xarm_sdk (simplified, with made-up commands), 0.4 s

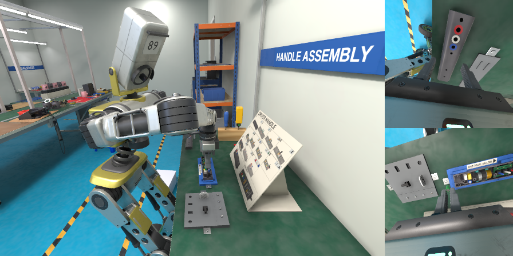R 349 -5 110, -1 0 -100, -25 97 0, 8. L 151 411 43, 5 -23 -97, 97 23 0, 62. Base. Camera 466 -655 524, -25 90 -35, 97 25 -4
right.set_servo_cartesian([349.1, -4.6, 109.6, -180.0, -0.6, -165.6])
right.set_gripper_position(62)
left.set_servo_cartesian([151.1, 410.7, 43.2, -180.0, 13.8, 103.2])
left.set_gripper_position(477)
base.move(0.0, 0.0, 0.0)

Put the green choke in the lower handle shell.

right.set_servo_cartesian([353.1, 51.9, 71.5, -179.9, 0.0, -165.6])
right.set_gripper_position(0)
left.set_servo_cartesian([151.0, 410.5, 43.4, -180.0, 13.9, 103.2])
base.move(-0.1, 0.0, 0.0)
